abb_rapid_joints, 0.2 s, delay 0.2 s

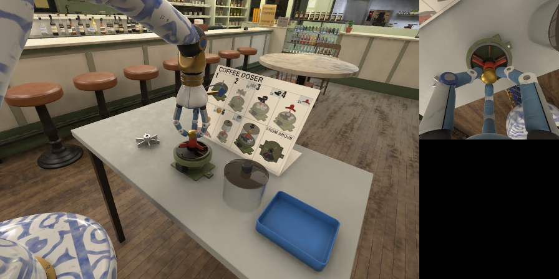R joints -31 32 -15 88 8 61 151, 536 178 962, 1 0 -100, -73 -68 -1, 30, tips 0 -23 146, 20 11 146, -20 12 146. Torso joints 506. Base. Camera 220 -279 1280, 55 65 -53, 78 -62 4
MoveAbsJ [-31.3,31.5,-15.0,87.8,8.5,61.2,151.3], vmax, fine, tool0;
g_MoveTo 30.0;
Set_thumb [0.0,-22.9,146.2];
Set_index [20.0,11.2,146.2];
Set_middle [-20.1,11.6,146.3];
Set_torso [505.6];
Set_base [0.0,0.0,0.0];

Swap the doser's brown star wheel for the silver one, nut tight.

MoveAbsJ [-27.9,31.1,-10.1,88.0,5.2,60.7,130.2], vmax, fine, tool0;
g_MoveTo 12.2;
Set_thumb [0.0,-17.8,144.9];
Set_index [13.6,7.6,144.6];
Set_middle [-14.3,8.7,144.6];
Set_base [-0.1,0.0,0.0];
